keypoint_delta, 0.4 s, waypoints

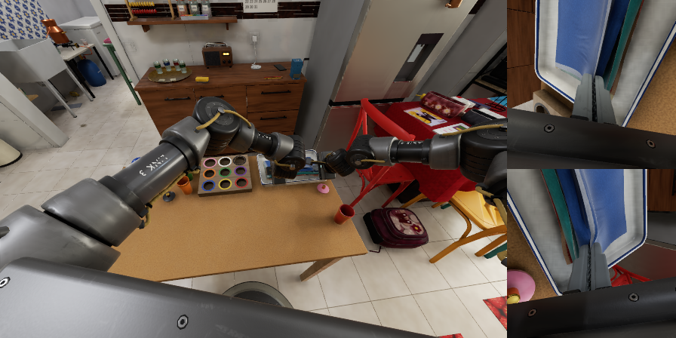R 285 585 511, -6 80 59, -10 -60 80, 2. L 89 586 488, -6 81 59, 10 59 -80, 2. Base. Camera 635, 0 76 65, 100 0 0

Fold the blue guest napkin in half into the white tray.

R502512485500496504501501497 L502513482498495509499499502 B500500500
